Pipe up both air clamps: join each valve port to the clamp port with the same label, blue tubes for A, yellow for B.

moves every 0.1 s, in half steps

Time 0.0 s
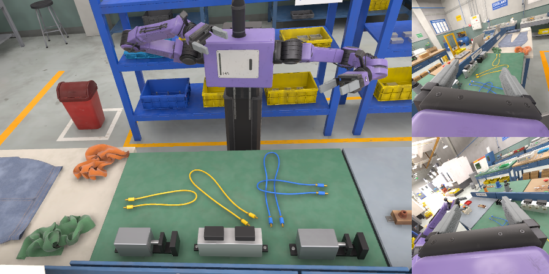C541 R499618520568507427427524435094e394641602 L598656485411507455461541583094e655678589

hold
B505500502
B516500508
B531500516
B545501523
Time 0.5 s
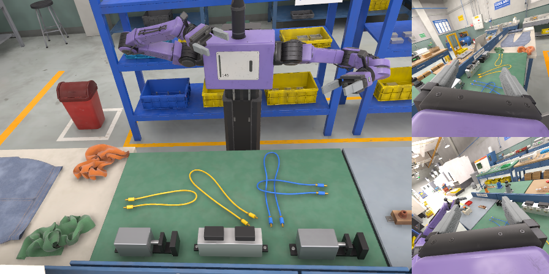C541 R500617513570507428429523433094e393641593 L600655480412507452459541581094e655678585

B555501527
B559502528
L502502499 B556501527
L502498506 B549501524
B538501518
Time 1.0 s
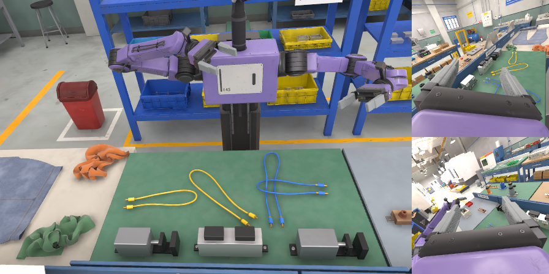C541 R507618480576507436436524427094e392641552 L609656457417507444451541577094e653678570

B523500512
hold
L499496509
hold
hold
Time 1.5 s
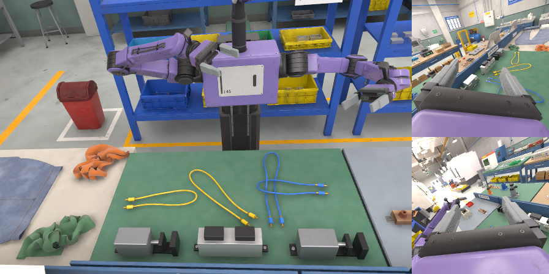C541 R508618478577507437437524426094e393641543 L610656456418507443450541576094e653678567

L500502494
hold
hold
hold
hold
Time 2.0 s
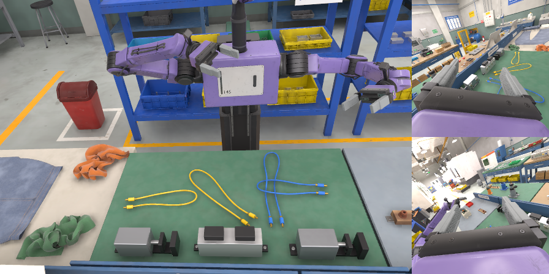C541 R508618477577507437437524426094e393641543 L610656455418507443450541576094e653678566

hold
hold
R512514487
R526532478
R545558466501498502500
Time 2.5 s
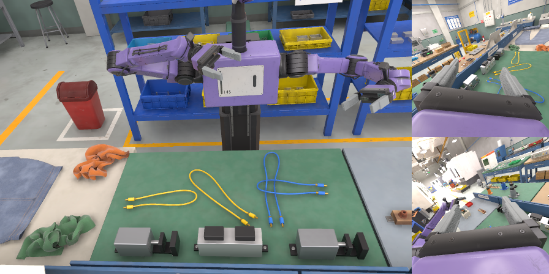C541 R510621474577507437437524426094e393640542 L610656455418507443450541576094e653678566

R559580457501496504492
R568596453502494506500
R573604454503492508493
R575606460502490510500
R574610464502490512493
